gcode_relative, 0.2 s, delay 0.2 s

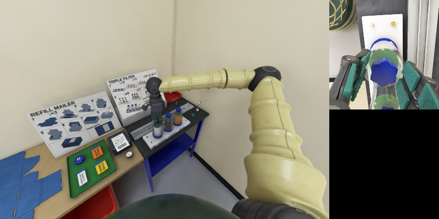R 623 -118 983, 0 0 -100, 100 3 0, 52. Base. Head -16 39. Camera 133 -25 1464, 75 -22 -63, -28 -96 0

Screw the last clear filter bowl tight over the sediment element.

G91 G1 X0.0 Y-0.4 Z0.1 A0.1 B0.0 C21.9 S51.6
